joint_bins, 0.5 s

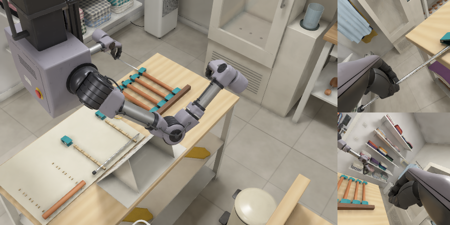R joints 39 27 88 87 -90 -49, 602 -249 1143, 17 47 -87, 30 81 50, 0, tips 14 40 124, 21 50 125, 5 50 124, -12 41 60, -27 39 55. L joints 20 17 65 12 -50 6, 582 446 821, -1 2 -100, -98 -21 0, 3, tips 15 -38 124, 21 -55 125, 5 -56 125, -12 -43 56, -28 -41 51. Torso joints 533. Base. Camera -417 -1035 2231, 49 49 -73, 75 -66 5

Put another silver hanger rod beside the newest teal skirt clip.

128 128 128 128 128 128 0 128 128 128 128 128 128 128 128 128 128 128 128 128 128 128 129 130 127 139 128 117 0 128 128 128 128 128 128 128 128 128 128 128 128 128 128 128 128 128 128 128
